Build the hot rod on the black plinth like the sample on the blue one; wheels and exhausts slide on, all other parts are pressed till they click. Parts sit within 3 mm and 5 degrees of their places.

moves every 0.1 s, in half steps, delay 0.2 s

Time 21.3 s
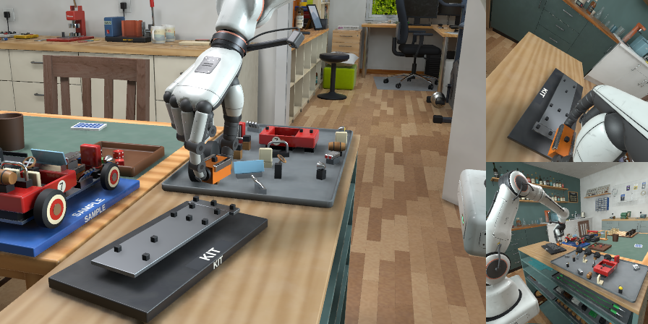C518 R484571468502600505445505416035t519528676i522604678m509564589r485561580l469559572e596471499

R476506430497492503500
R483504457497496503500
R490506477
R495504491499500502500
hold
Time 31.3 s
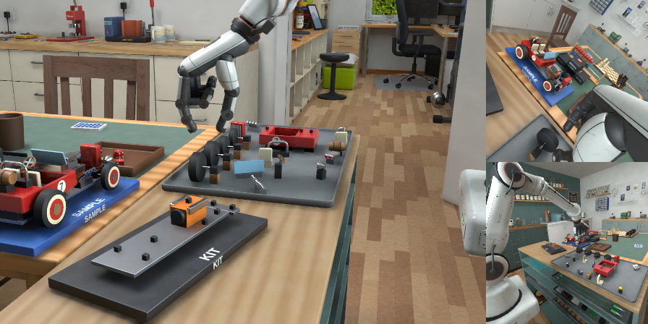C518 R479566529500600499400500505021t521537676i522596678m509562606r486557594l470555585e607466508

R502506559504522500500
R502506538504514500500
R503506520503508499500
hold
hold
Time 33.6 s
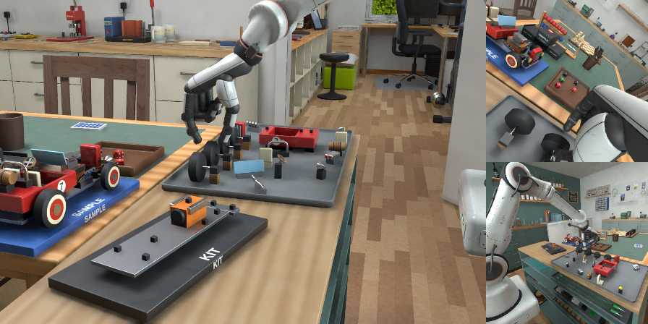C518 R479579543500600500403500526021t521537676i522596678m509562606r486557594l470555585e601469512

R502506501
R502502501
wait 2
Rt500505500i500496500
hold
Rt500505500i500496500
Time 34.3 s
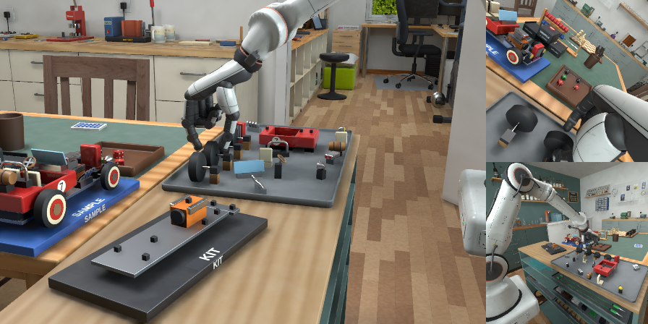C518 R479581543500600500403500526021t521537676i522596678m509562606r486557594l470555585e600470512

Rt500504500i500496500
Rt500504500i500496500
Rt500504500i500495500
Rt500504500i500495500
Rt500499500i500495500
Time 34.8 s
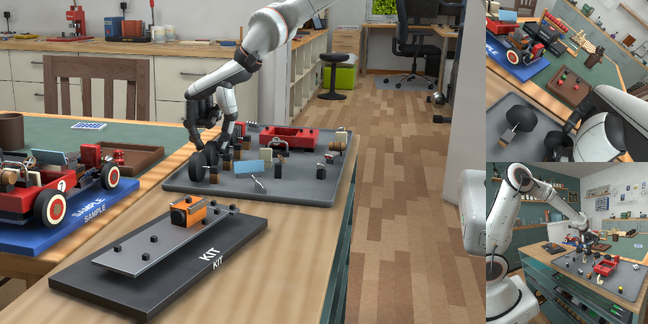C518 R479581543500600500403500526010t522544677i522590678m509562605r486557594l470555585e600470512

Ri500495500
Ri501495500
Rt500507499i500496499m500500499r500500499l500500499
Rt501513497i501493497m500500496r500500496l501500496
Rt501517496i501489496m500499495
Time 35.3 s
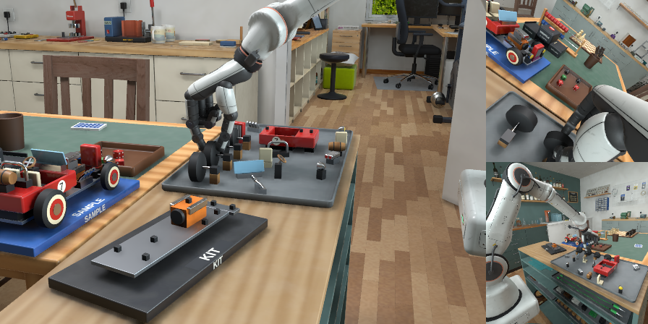C518 R479581543500600500403500526009t521543677i523584679m509562605r486557594l470555585e600470512

Rt501515496i502488496m500500495r500500496l501501496
R500496500i502487496m500500495r500500496l501501496
R500492500m500500496r500500496
R502484501m500500496r500501496l501501497
R502474501m500500496r500501496l500501497
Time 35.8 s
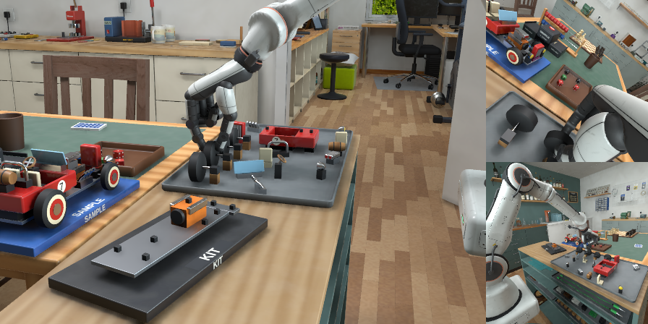C518 R479581543500600500403500526006t521546677i522584678m509562598r486557588l470556579e600470512

R502466501
R502458501m500500496r499501496l500501497
R502452501
R503452499m500501496r499501497l500501498
R501452498
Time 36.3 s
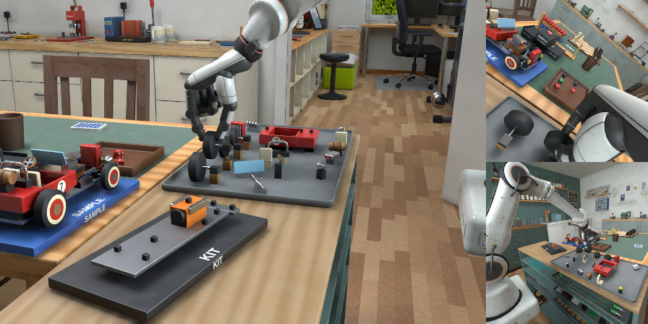C518 R479573543500600500403500526006t521546677i522584678m509562593r486558582l470558574e604468511

R500452500m500501497r500502498l500501499
R502464501
R502480501
hold
hold
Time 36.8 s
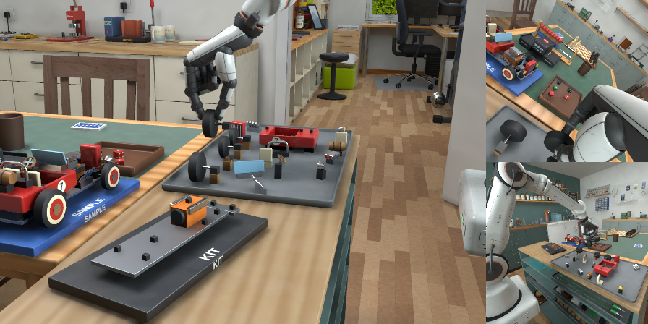C518 R479562543500600500403500526006t521546677i522584678m510564589r486560579l469559572e607466510

hold
B500502500
B500507500
B501515500
B501523500
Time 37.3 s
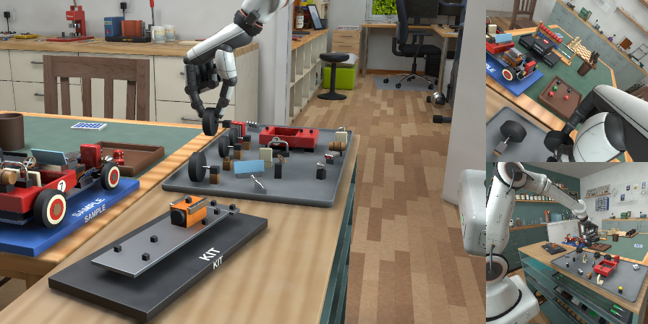C518 R479562543500600500403500526006t521546677i522584678m510564589r486560579l469559572e606466509

B502531500
B502538501
B502545501
B502551500
B503555500
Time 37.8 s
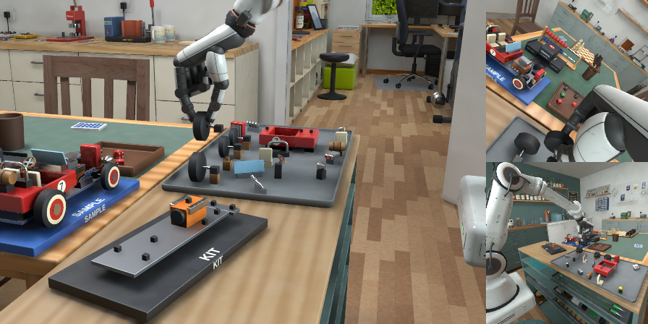C518 R473562528500600500403500526006t521546677i522584678m510564589r486560579l469559572e600466492

B503559501
B503563501
B503567501
B503569501
B503570500
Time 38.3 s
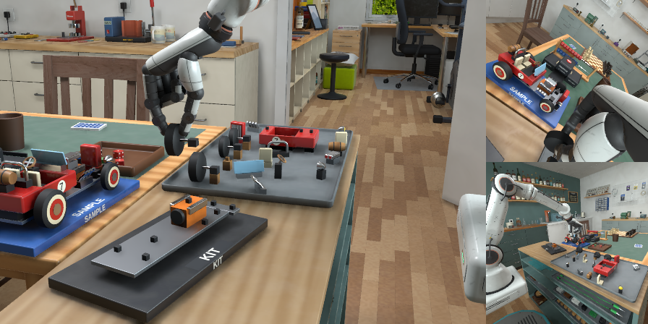C518 R461562497500600500403500525006t521546677i522584678m510564589r486560579l469559572e588466461

B503571500
B503570501
B503569501
B503566501
B503563501
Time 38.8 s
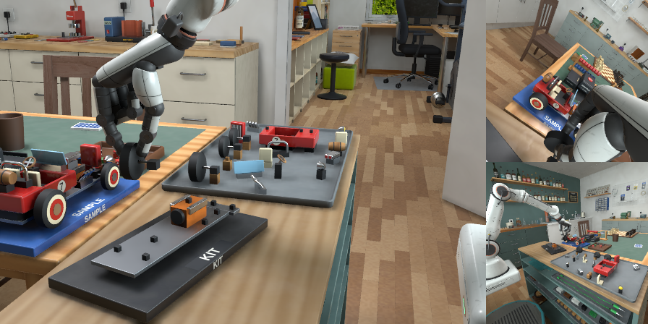C518 R447562460500600500403500525006t521546677i522584678m510564589r486560579l469559572e574466425

B503559501
B503553500
B503547500
B502541500
Rt502514496r499501500 B501535500
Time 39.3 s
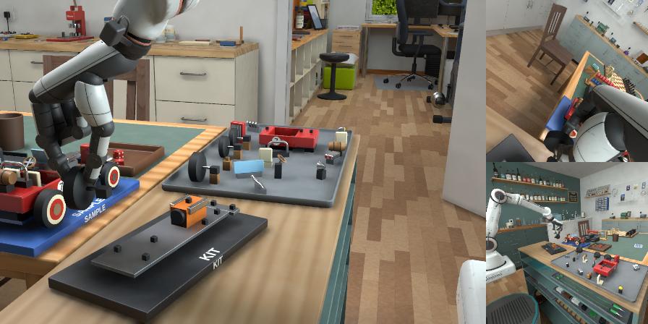C518 R436562429500600500403500525006t521546677i522584678m510564589r486560579l469559572e563466396

B501528501
B501519501
B501511500
B500505500
hold
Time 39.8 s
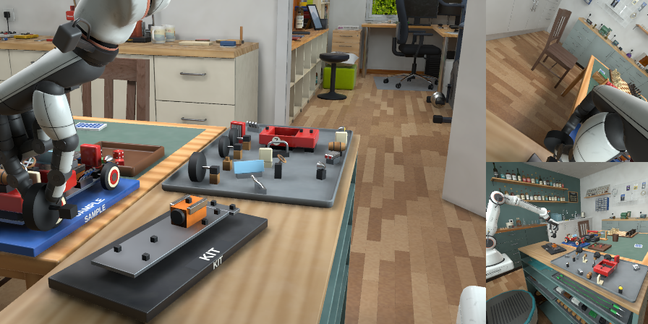C518 R430562415500600500403500525006t522546676i522584678m510564589r485561580l469560572e558466383

hold
hold
R504500501
R510508506500504500500
R520516515499510502500
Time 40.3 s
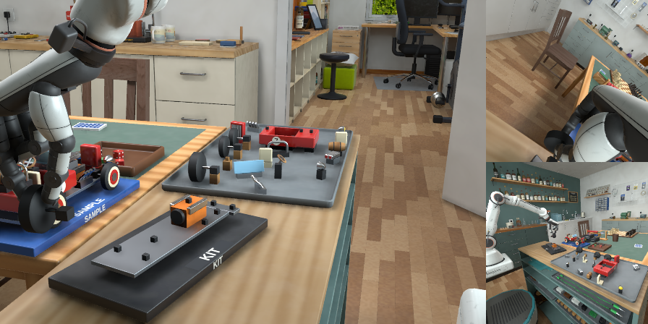C518 R430562414500600500403500525006t521546676i522584678m510564589r485561580l469559572e558466383

R539526526499518502500
R552532538499524502500
R553534539499526502500
R547532534499524502500
R533524524499516502500
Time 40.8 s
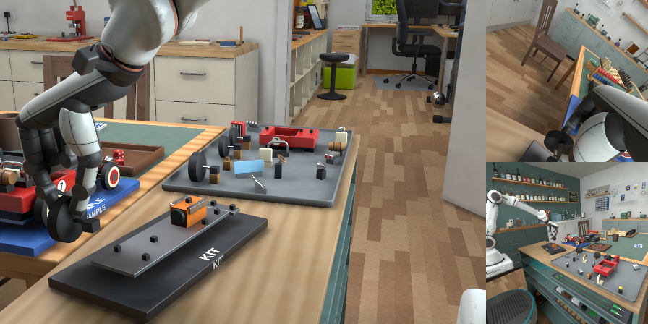C518 R439569421499600499408499539006t521546676i522584678m510564589r485561580l469559572e562465382

R522516515500510500500
R510506506
hold
hold
R503498499
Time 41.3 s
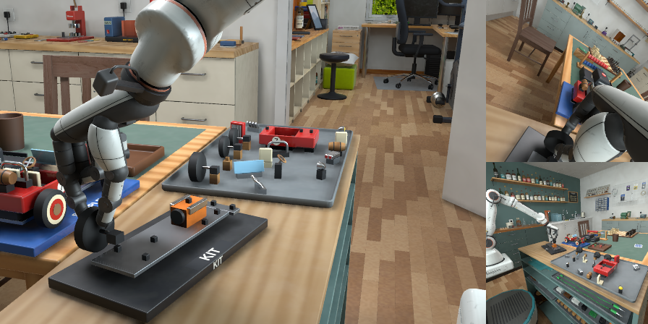C518 R445574425497600498413498549006t522546676i522584678m510564589r485561580l469559572e565464382

hold
R503500499504498500500
R503504499507498499500
R503508497
R504508500502500501500
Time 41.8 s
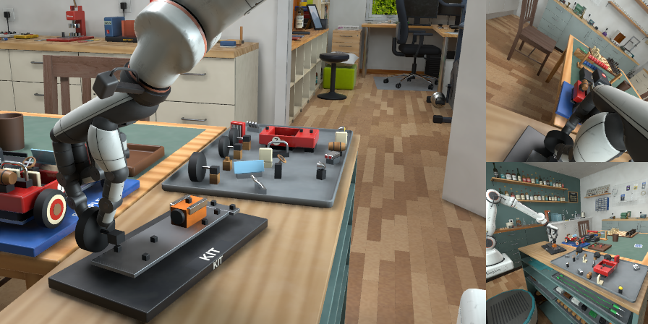C518 R445575425498600501412498548006t522546676i522584678m510564589r485561580l469559572e565464382

R504508501
R502508501
R503506499
R503504499
hold
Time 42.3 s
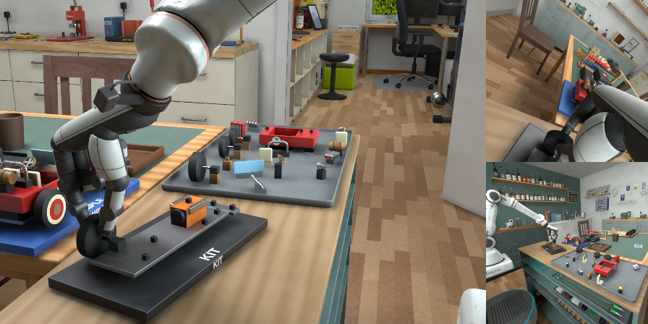C518 R446578425498600502412497548006t522546676i522584678m510564589r485561580l469559572e564464382

R502500501
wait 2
Rt502510498i502490497
Rt500503499i500496499
Rt500499500i500501500
Rt500499500
Rt500498500i500502500
Rt500498500i499502500
Rt500494500i499507500m500499503r500499502l500499502
Ri499507500r500498506l500500504
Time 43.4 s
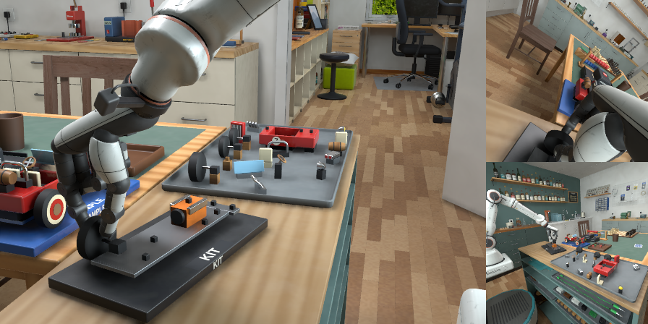C518 R446578425498600502412497548009t522544677i522586678m510564589r485561580l469559572e564464382

Rm499500508r500498505l500498505
Rt500499500m500497508r500498509l501497508
Rm500499510
Rm500501506r500499507l501499505
Rm499502505r500500503
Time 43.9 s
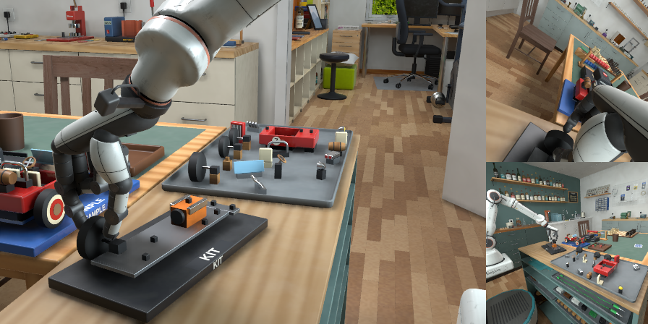C518 R446578425498600502412497548018t521539677i521595679m509561597r486558588l469556580e564464382

Rm499500503r500500502l501500502
Rm500500503r500500501
Rm500500502
R503496499
R503484499
R502470501t500498500i500502500
